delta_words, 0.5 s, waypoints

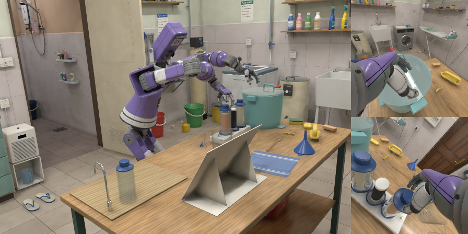R 291 509 1961, 0 100 -1, 86 0 -51, 57, tips 14 11 124, 24 83 125, 6 83 125, -10 41 63. L 520 411 2179, 34 82 -46, -80 0 -60, 63, tips 15 -8 124, 24 -86 125, 6 -86 125, -10 -40 66. Base. Camera 742, -2 28 96, 100 5 0

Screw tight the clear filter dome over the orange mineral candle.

R left 1 down 1 ccw 57 tipleft 1 close 1t500500500i500500500m500499500r500500502 L down 1 tipaway 0 open 1t500500500i500500500m500500500r500500500 B500500500
